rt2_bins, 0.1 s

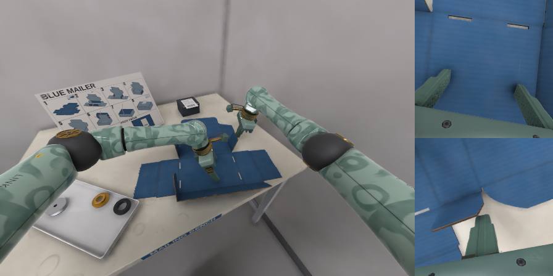R 688 -150 58, 12 19 -97, 99 3 13, 0. L 523 -33 17, 2 -36 -93, -100 -4 0, 97. Base. Head 0 42. Camera 174 0 497, 74 0 -67, 0 -100 0

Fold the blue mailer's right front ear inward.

0 123 133 130 132 139 117 254 128 128 128 128 128 128 26 128 128 128 128 128
